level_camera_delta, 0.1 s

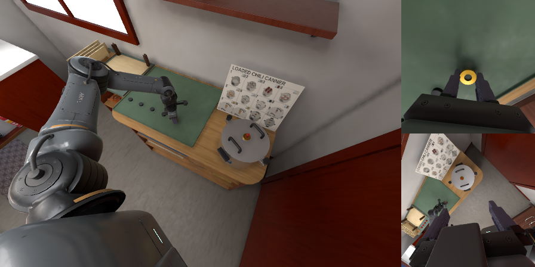R 220 45 126, 4 98 19, 41 16 -90, 94. L -172 756 493, 0 100 0, 18 0 -98, 37. Base. Head 47 63. Camera 790, 0 89 45, 100 0 0

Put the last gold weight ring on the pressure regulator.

R500500500 L534472484500500500490 B500500500
